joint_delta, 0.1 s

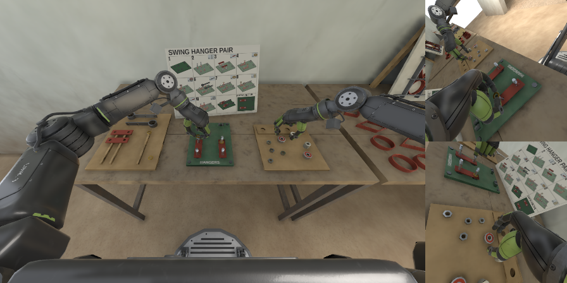R joints 96 69 -101 97 111 -52 -34, 491 -296 41, 1 -1 -100, 58 81 0, 40, tips 15 19 125, 24 74 126, 6 74 125, -10 41 66, -21 39 59. L joints 79 29 -75 81 111 -79 -56, 473 55 44, -7 2 -100, 27 96 0, 6, tips 18 -31 107, 19 -61 108, 7 -44 65, -10 -42 57, -22 -41 52. Torso joints 329. Base. Head 0 50. Camera 100 -2 463, 64 0 -77, 0 -100 0

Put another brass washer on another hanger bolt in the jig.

R500500500500500500500501t500500500i500500500m500500500r500500499l500500499 L497498499496498502498494t500497498i501505498m500500501r500501500l500500500 B500500500
